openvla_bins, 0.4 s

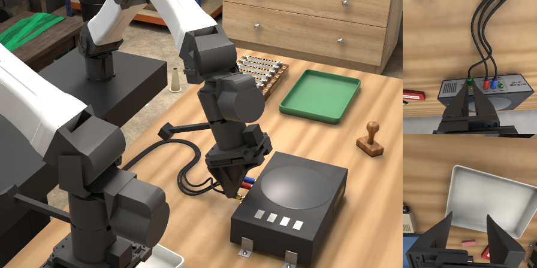R -180 210 924, -5 83 55, 48 -46 74, 75. L 51 99 1166, 35 88 33, 43 -46 77, 10. Camera 1545, 0 -85 -53

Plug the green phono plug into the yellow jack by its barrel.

128 128 128 128 128 128 255 132 129 127 127 128 128 0
